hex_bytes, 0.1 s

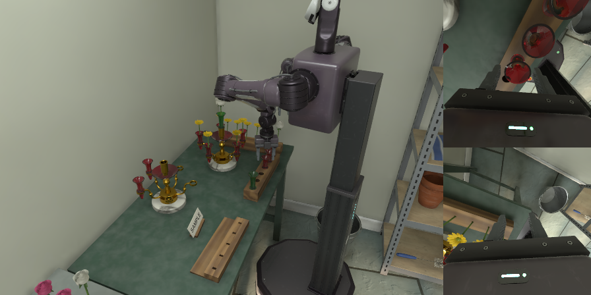R 348 793 1732, 0 100 0, 100 0 8, 44. L 199 870 1367, 0 100 0, 100 0 0, 63. Base. Camera 984, -1 51 86, 100 3 0

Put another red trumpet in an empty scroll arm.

8008008008008008009928008008007FE7F98009B9800800800
